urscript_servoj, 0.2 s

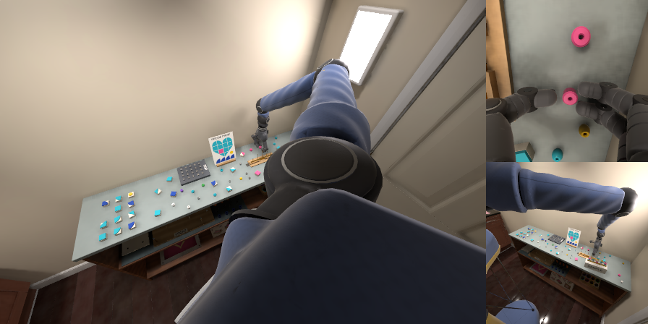R joints 74 84 -115 74 -51 9 116, 463 -930 3, -1 0 -100, 84 -54 -1, 26, tips 0 -25 159, 15 23 160, -15 23 160. Torso joints 915. Base. Head -58 48. Camera 95 -80 878, 35 -57 -75, -85 -52 0
servoj([1.2951, 1.4726, -2.0045, 1.2874, -0.8835, 0.1487, 2.0198])
rq_move(211)
set_thumb([0.000, -0.025, 0.159])
set_index([0.015, 0.023, 0.160])
set_middle([-0.015, 0.023, 0.160])
set_torso([0.915])
set_base([0.000, 0.000, 0.0000])
set_head([-1.0209, 0.8371])

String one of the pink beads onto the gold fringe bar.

rq_move(228)
set_thumb([0.000, -0.019, 0.159])
set_index([0.015, 0.018, 0.160])
set_middle([-0.015, 0.018, 0.160])
set_base([0.000, 0.000, 0.0001])
